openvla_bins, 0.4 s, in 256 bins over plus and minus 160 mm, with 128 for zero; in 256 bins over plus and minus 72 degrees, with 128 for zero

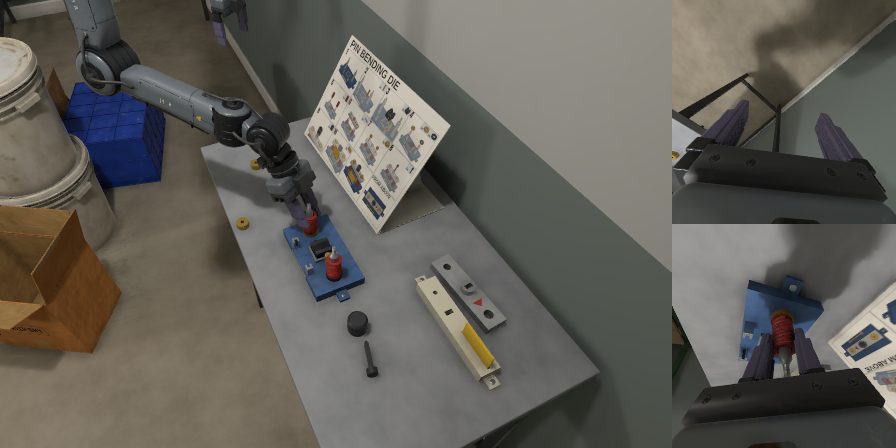R -61 -16 994, 35 77 53, 58 -62 53, 31. L -317 -586 1375, 0 65 76, 49 -66 56, 94. Base. Camera 818, -1 -65 -76

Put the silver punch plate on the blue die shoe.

128 124 124 128 128 128 117 128 128 128 128 128 128 255 128 128 128
